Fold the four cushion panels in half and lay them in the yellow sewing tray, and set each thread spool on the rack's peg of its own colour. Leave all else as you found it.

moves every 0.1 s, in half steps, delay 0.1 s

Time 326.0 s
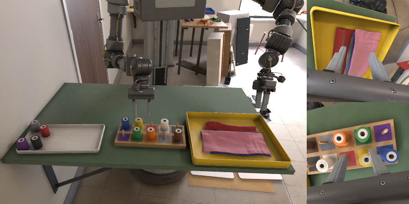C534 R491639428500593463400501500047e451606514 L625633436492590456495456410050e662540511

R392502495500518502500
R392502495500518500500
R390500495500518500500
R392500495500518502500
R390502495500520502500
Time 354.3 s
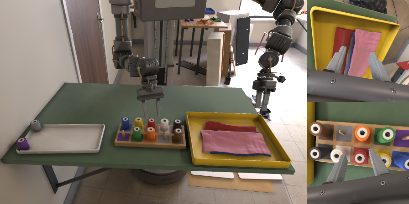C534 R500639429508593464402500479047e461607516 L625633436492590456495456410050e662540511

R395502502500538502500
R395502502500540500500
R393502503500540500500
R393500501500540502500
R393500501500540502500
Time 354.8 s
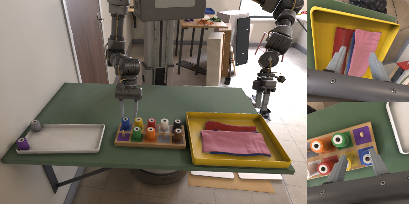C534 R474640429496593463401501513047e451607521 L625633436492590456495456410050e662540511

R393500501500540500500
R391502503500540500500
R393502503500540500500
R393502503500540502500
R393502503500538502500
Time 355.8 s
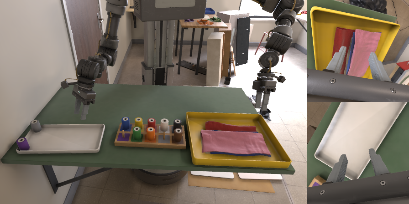C534 R419641430473593475432500574047e440604521 L625633436492590456495456410050e662540511

R393502505502540502500
R393502503500540500500
R393504503500538500500
R401504506500536500500
R409504505500534502500
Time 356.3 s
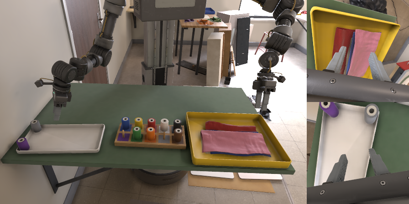C534 R392642432466593486462500592047e432601513 L625633436492590456495456410050e662540511

R419508504500528502500
R427512503500520502500
R437516503500514500500
R449518502500510500500
R462516501500508500500
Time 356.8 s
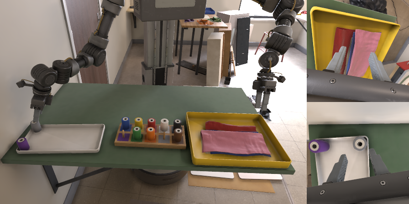C534 R372644432463593494483499598047e426597505 L625633436492590456495456410050e662540511

R471512503500506502500
R484506502
hold
R500500500
hold
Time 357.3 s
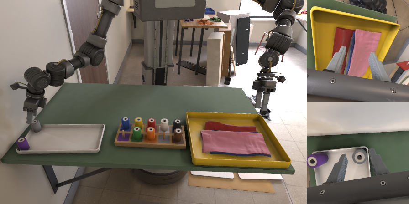C534 R366647433463593496487499599047e424595503 L625633436492590456495456410050e662540511

hold
R500508500
R502516502500502500500e500500504
R502524502e502502504
R500528502e504502500
R500532500498500498500e506502497
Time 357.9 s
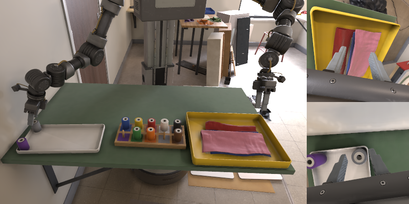C534 R366650433462593496488499599047e424596503 L625633436492590456495456410050e662540511

R502532500
R502528500
R500522500
R500510500
hold
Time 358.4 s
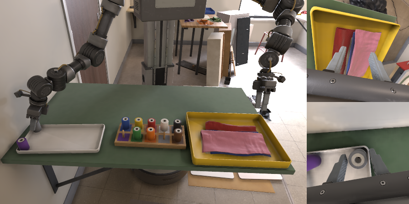C534 R366657433463593495488500599047e425596502 L625633436492590456495456410050e662540511

hold
R500500502500500500497
hold
R500500500
hold
R500500500500500500497
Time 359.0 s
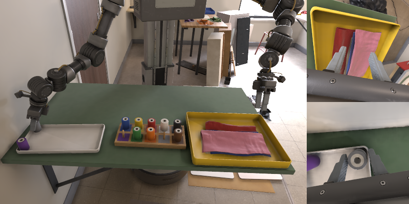C534 R366658433463593495488500599044e425596502 L625633436492590456495456410050e662540511

hold
R500500500500500500497
hold
R500500500500500500497
hold
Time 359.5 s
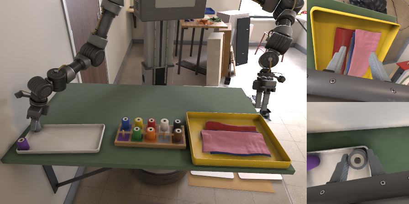C534 R366658433463593495488500599038e425596502 L625633436492590456495456410050e662540511

R500500500500500500497
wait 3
R500488500
R500476500
R500464500
R500456502
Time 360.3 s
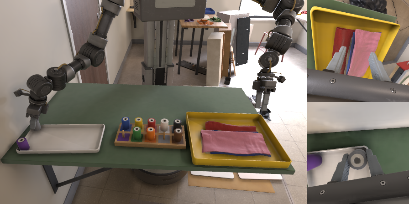C534 R366655433463593495488500599035e425596502 L625633436492590456495456410050e662540511

R500450502
R502446500500498500500
R514440498500492500500
R529438495500484500500
R553452492500478500500
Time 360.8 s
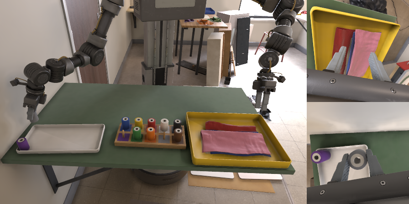C534 R368641433464593494484500599035e424596504 L625633436492590456495456410050e662540511

R574470491500474500500
R586484488502472500500
R586494488502474500500
R586500488500476500500
R588502488500476498500
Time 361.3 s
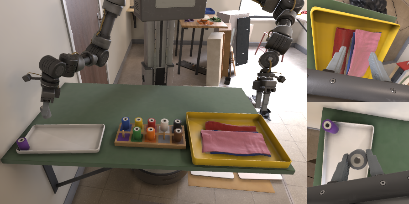C534 R387635430465593486463500593035e429599509 L625633436492590456495456410050e662540511

R590502487500476498500
R592500487500476500500
R596500487500476500500
R596500487500476500500
R598502488500476498500
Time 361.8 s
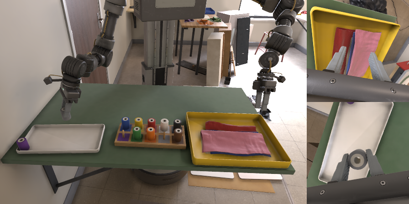C534 R410636427469593480444500583035e434602513 L625633436492590456495456410050e662540511

R598500488500476498500
R600500486500476500500
R600500486500476500500
R600500486500476500500
R602500486500474498500
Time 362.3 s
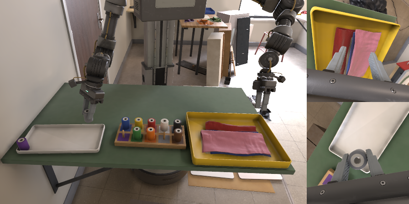C534 R435636424474593474428499570035e437603513 L625633436492590456495456410050e662540511

R602500486500474498500
R604500486500476498500
R604500486500476500500
R602500486500476500500
R600500486500476498500
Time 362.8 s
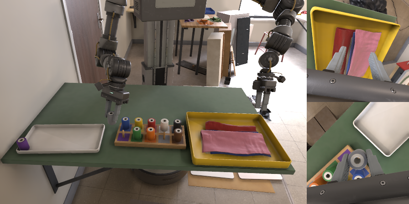C534 R461636420480593469415499552035e441603507 L625633436492590456495456410050e662540511

R602500486500476498500
R602500486500476498500
R602500488500476500500
R598500488500476500500
R594498487500476498500
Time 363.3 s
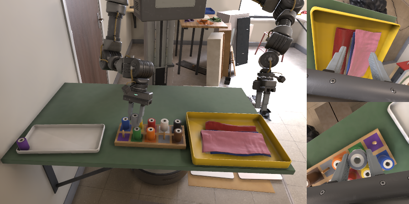C534 R487636417487593466406499534035e449602499 L625633436492590456495456410050e662540511

R588498488500478498500
R582500492500478498500
R569502492500480500500
R559502493500482500500
R551508494500484500500
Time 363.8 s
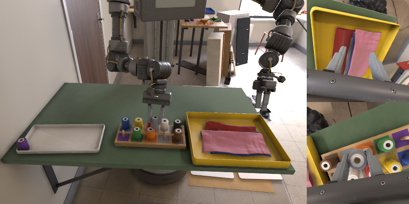C534 R507636414494593464401499516035e459601492 L625633436492590456495456410050e662540511

R543514495500486498500
R531516496500488498500
R523512497498492500500
R512506499498496500500
R504502500
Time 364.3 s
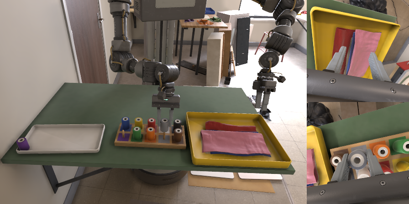C534 R516639413497593463400499506035e464600489 L625633436492590456495456410050e662540511

hold
hold
hold
R500504502
R498506502
R498510502
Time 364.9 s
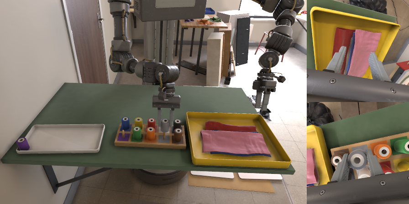C534 R516640413498593463400500505035e464600489 L625633436492590456495456410050e662540511

R498510500
R500512500
R500512500
R500512502
R500512502
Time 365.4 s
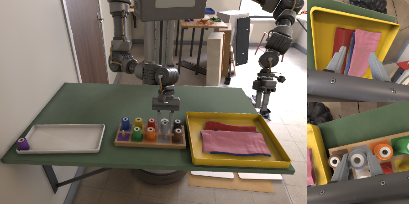C534 R516643413498593463400500505035e464600489 L625633436492590456495456410050e662540511

R500512500
R500510500
R500510500
R500512500
R500512500
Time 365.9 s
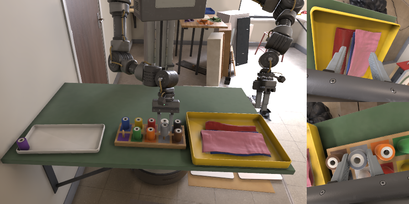C534 R516646414498593463400500505035e463600489 L625633436492590456495456410050e662540511

R500510500
R498512500
R498512500
R500512502
R500512502
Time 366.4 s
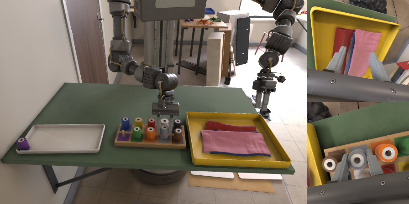C534 R516649413498593463400500505035e463600489 L625633436492590456495456410050e662540511

R500512500
R500512500
R500512500
R500512500
R500508500
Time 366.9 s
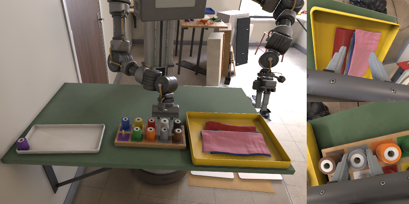C534 R516652413498593463400500505035e463600489 L625633436492590456495456410050e662540511

hold
hold
R500502500502500500512
Re497498496
hold
R498502500
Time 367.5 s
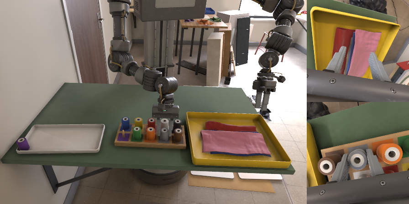C534 R516653414498593464400500505044e463600489 L625633437492590456495456410050e662540511

hold
hold
hold
R500486500
R500472500
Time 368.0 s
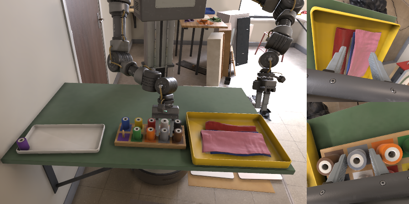C534 R516653414498593464400500505047e462600489 L625633436492590456495456410050e662540511

R500460500
R496454500
R480452500498504500500
R458456497498510500500
R430468494498518500500
